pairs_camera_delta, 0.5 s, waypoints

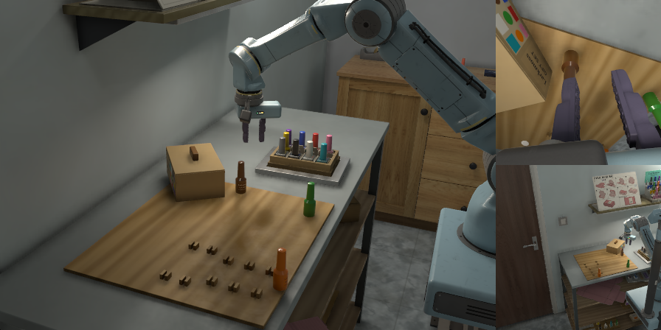R 0 -69 1368, -2 91 41, 99 -4 14, 28. Base. Camera 634, 2 -91 -41

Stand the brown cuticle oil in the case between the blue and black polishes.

position x=-28 y=+37 z=-32 rotation rx=+0.0 ry=+0.5 rz=+0.2 | base forward=+0 left=+0 turn_left=+0.0
